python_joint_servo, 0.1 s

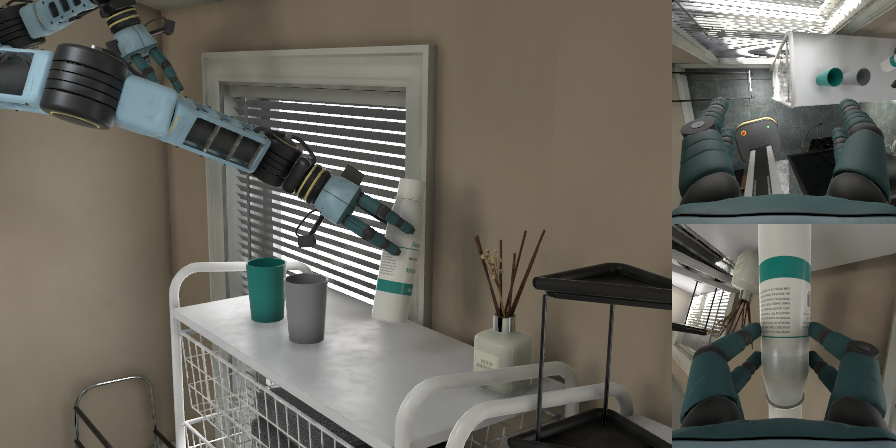R joints 91 86 -113 86 25 -48 -14, 511 -692 1033, 51 -68 -53, 69 69 -23, 44, tips 19 -29 130, 19 31 131, -19 32 131, -19 -31 131. L joints 108 1 -79 82 -88 86 -17, 447 -141 1231, 28 -26 -93, -21 -96 21, 112, tips 19 66 131, 19 -66 131, -19 -66 131, -19 66 131. Torso joints 784. Camera -354 -1459 1287, 68 71 -20, 72 -69 0
right.servo_j([1.594, 1.507, -1.971, 1.503, 0.442, -0.834, -0.247])
right.gripper.move(0.044)
right.move_thumb(0.019, -0.029, 0.130)
right.move_index(0.019, 0.031, 0.131)
right.move_middle(-0.019, 0.032, 0.131)
right.move_ring(-0.019, -0.031, 0.131)
left.servo_j([1.881, 0.011, -1.385, 1.430, -1.540, 1.495, -0.291])
left.gripper.move(0.112)
left.move_thumb(0.019, 0.066, 0.131)
left.move_index(0.019, -0.066, 0.131)
left.move_middle(-0.019, -0.066, 0.131)
left.move_ring(-0.019, 0.066, 0.131)
torso.move(0.784)

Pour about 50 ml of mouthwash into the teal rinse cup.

right.servo_j([1.642, 1.668, -1.900, 1.804, 0.509, -0.966, -0.526])
right.gripper.move(0.029)
right.move_thumb(0.019, -0.013, 0.127)
right.move_index(0.019, 0.006, 0.124)
right.move_middle(-0.019, 0.006, 0.124)
right.move_ring(-0.019, -0.006, 0.124)
left.servo_j([1.879, -0.041, -1.388, 1.402, -1.672, 1.317, -0.335])
